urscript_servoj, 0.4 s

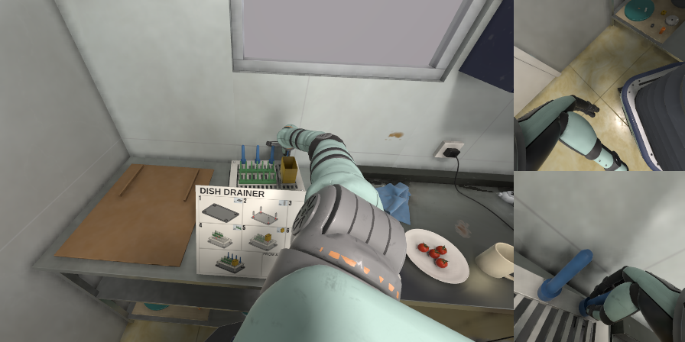R joints 22 75 -44 37 79 -45 69, 321 -804 912, -1 -1 -100, 23 -97 1, 8, tips 13 27 104, 19 48 105, 3 48 105. L joints -10 12 -7 45 43 -44 20, 86 277 537, -56 -40 -73, -67 -29 68, 81, tips 13 10 103, 18 -89 104, 3 -90 105. Torso joints 358. Base. Head -58 41. Camera 48 -69 1498, 38 -65 -66, -85 -52 2
servoj([0.3869, 1.3126, -0.7728, 0.6490, 1.3751, -0.7886, 1.2104]) # right
rq_move(230) # right
set_thumb([0.013, 0.027, 0.104]) # right
set_index([0.019, 0.048, 0.105]) # right
set_middle([0.003, 0.048, 0.105]) # right
servoj([-0.1759, 0.2029, -0.1261, 0.7835, 0.7476, -0.7699, 0.3551]) # left
rq_move(0) # left
set_thumb([0.013, 0.010, 0.103]) # left
set_index([0.018, -0.089, 0.104]) # left
set_middle([0.003, -0.090, 0.105]) # left
set_torso([0.358])
set_base([0.000, 0.000, 0.0000])
set_head([-1.0194, 0.7085])

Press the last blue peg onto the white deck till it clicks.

servoj([0.3654, 1.3511, -0.7693, 0.7145, 1.3743, -0.8120, 1.2553]) # right
rq_move(255) # right
set_thumb([0.014, 0.040, 0.100]) # right
set_index([0.017, 0.039, 0.102]) # right
set_middle([0.004, 0.045, 0.104]) # right
servoj([-0.1775, 0.2035, -0.1258, 0.7870, 0.7478, -0.7719, 0.3561]) # left
